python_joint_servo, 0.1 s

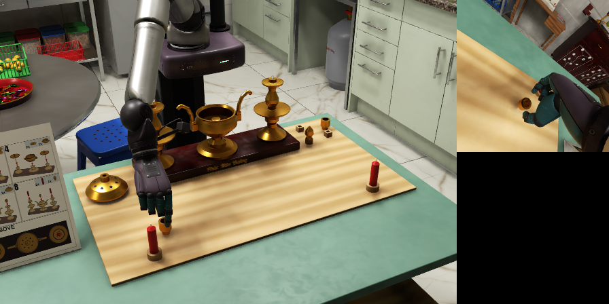R joints 31 66 2 61 40 24 -61, 692 -290 66, 0 0 -100, 100 -4 0, 31, tips 15 15 124, 15 79 126, 6 44 74, -10 40 66, -21 39 60. Torso joints 729. Base. Camera 1680 -517 809, -80 32 -50, 39 92 -3
arm.servo_j([0.542, 1.152, 0.028, 1.072, 0.696, 0.427, -1.068])
arm.gripper.move(0.031)
arm.move_thumb(0.015, 0.015, 0.124)
arm.move_index(0.015, 0.079, 0.126)
arm.move_middle(0.006, 0.044, 0.074)
arm.move_ring(-0.010, 0.040, 0.066)
arm.move_little(-0.021, 0.039, 0.060)
torso.move(0.729)
base.move(0.000, 0.000, 0.000)

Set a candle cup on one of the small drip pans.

arm.servo_j([0.547, 1.164, 0.036, 1.071, 0.698, 0.417, -1.079])
arm.gripper.move(0.027)
arm.move_thumb(0.015, 0.020, 0.124)
arm.move_index(0.015, 0.074, 0.126)
arm.move_middle(0.006, 0.044, 0.075)
arm.move_little(-0.021, 0.039, 0.059)
